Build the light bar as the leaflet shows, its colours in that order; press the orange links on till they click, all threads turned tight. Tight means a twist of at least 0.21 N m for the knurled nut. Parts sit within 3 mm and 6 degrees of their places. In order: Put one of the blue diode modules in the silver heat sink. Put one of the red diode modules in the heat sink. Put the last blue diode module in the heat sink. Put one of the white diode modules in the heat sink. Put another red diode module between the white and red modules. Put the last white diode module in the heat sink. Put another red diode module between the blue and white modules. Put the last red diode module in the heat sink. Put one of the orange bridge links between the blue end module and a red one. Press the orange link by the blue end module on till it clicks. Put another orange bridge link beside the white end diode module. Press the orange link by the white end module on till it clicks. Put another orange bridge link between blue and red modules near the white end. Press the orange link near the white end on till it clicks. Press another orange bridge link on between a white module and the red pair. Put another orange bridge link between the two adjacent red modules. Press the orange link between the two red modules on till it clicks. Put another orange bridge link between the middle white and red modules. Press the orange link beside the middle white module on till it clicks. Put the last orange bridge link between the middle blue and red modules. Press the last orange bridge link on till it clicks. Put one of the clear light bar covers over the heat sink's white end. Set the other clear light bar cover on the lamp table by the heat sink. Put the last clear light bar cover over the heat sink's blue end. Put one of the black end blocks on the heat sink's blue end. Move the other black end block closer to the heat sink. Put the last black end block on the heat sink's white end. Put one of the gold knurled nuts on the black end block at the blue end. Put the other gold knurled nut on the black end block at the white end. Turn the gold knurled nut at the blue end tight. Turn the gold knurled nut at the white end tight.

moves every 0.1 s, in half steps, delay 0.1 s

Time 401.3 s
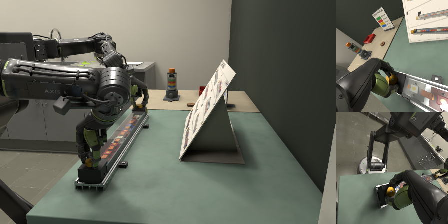C515 R452571402499600500438500578025t515526624i524566625m506568626r490540566l479539560e400514375 L468573540500600500422500438024t515474624i524434625m506436625r490460566l478461560e419509592

R497498500500556497500t500504500e461496466 L497498500500556500500t501490498i499504499m500505498r500500499l501500499
R497498500501556498500t500505500 L497498500500556500500t502476492i498511496m500512495r500500497l501500497
R499498502501556498500t500503500 L498498499500556500500t504464485i497517494m499518492
R499498502500556500500t501511497i499494499m500493498r500500499l500500499 L498498499500556500500i498518493r500500497l501500497
R497498500500556500500t503524491i498486497m499487495r500500497l500500497e456494475 L498498499498558499500t504465485i498519493m499518492r500500497l501499497e463498527
